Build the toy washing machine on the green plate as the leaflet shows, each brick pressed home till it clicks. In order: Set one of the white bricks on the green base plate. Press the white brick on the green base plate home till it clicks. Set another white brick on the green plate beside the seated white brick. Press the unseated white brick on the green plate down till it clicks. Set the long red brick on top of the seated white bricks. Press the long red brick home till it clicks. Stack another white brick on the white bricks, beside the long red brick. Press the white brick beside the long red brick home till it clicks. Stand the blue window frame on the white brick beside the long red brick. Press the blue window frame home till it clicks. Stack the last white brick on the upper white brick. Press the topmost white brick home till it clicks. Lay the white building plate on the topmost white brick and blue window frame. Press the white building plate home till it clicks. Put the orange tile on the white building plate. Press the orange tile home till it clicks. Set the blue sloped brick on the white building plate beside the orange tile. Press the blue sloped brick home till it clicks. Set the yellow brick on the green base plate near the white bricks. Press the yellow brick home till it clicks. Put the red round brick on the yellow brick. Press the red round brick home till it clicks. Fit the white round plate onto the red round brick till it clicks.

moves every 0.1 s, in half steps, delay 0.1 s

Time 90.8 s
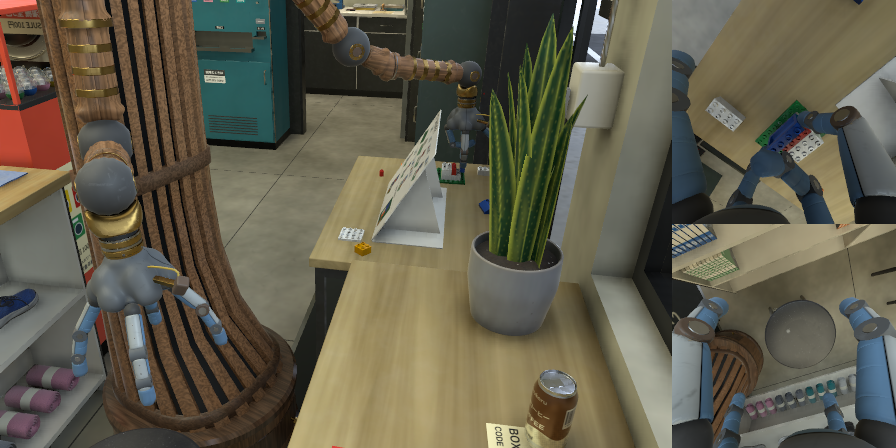C527 R427646428510599494404508474195t500390679i609500679m500609679r391500679e380593527 L607662700504600498482499402060t500540680i640500661m499461679r526500613e509565666

L496498502501500498500
hold
hold
hold
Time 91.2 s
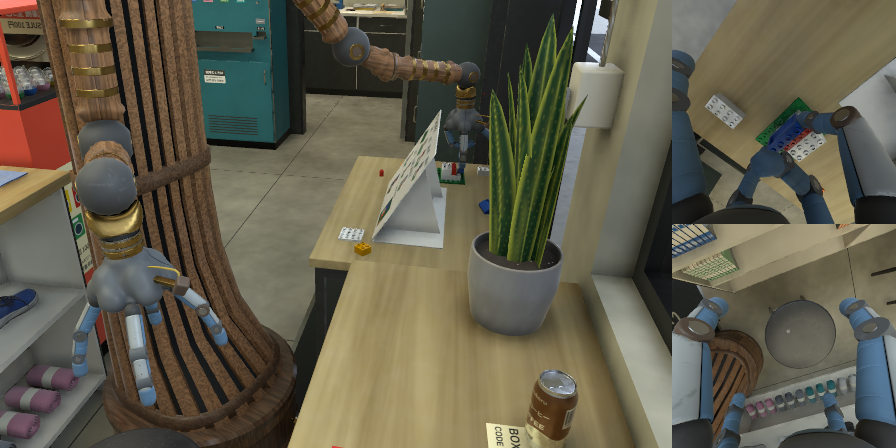C527 R427646428510599494404508474195t500390679i609500679m500609679r391500679e380593527 L607663701505600499482499402060t500540680i640500661m499461679r526500613e509565666

hold
L498498496
L498496496
hold
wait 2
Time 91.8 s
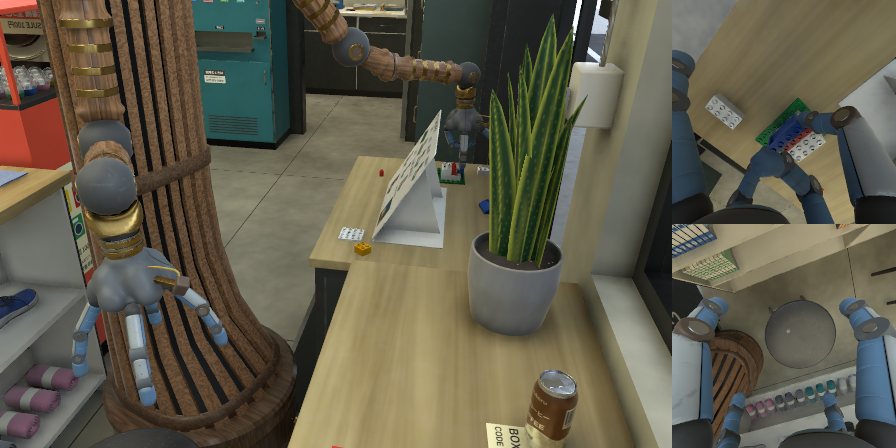C527 R427646428510599494404508474195t500390679i609500679m500609679r391500679e380593527 L607663701505600499482500402060t500540680i640500661m499461679r526500613e509566666

L491498499498500499500
L484500500496500500500
L486502501
L493502500
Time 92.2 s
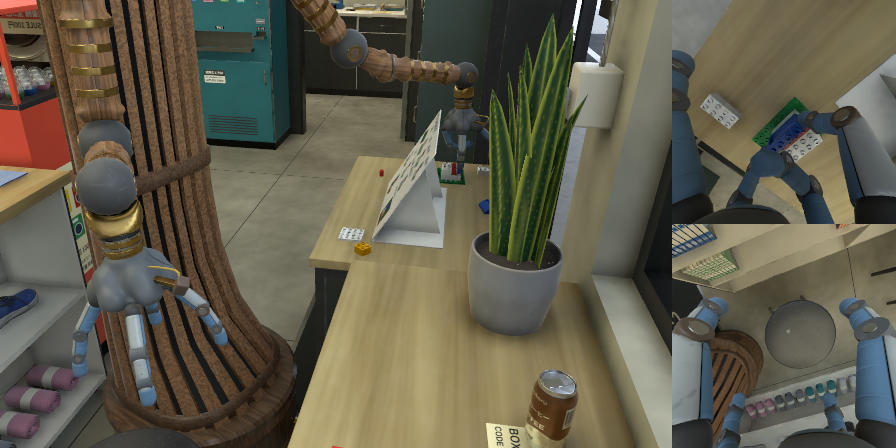C527 R427646428510599494404508474195t500390679i609500679m500609679r391500679e380593527 L605663701505600497482498402060t500540680i640500661m499461679r526500613e508567666

L496504500
hold
L497500501
hold
